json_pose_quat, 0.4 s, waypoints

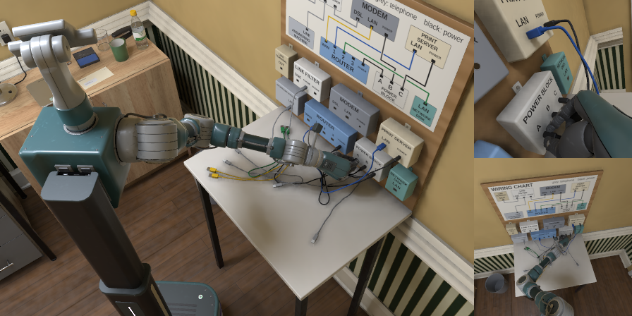R 319 -712 117, 59 -61 -53, -72 -70 0, 0, tips 13 37 124, 17 56 126, 7 45 63, -10 43 56, -22 42 51. Base. Camera -628 -484 1248, 64 11 -76, 8 -99 -8
{"arm": {"position": [0.319, -0.712, 0.117], "rotation": [0.190, 0.804, -0.341, 0.448], "gripper": 0.000, "thumb": [0.013, 0.037, 0.124], "index": [0.017, 0.056, 0.126], "middle": [0.007, 0.045, 0.063], "ring": [-0.010, 0.043, 0.056], "little": [-0.022, 0.042, 0.051]}, "base": [0.000, 0.000, 0.000]}

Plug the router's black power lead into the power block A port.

{"arm": {"position": [0.319, -0.710, 0.116], "rotation": [0.186, 0.807, -0.340, 0.444], "gripper": 0.005, "thumb": [0.015, 0.030, 0.124], "index": [0.015, 0.064, 0.125], "middle": [0.007, 0.045, 0.069], "ring": [-0.010, 0.041, 0.066], "little": [-0.021, 0.039, 0.056]}}
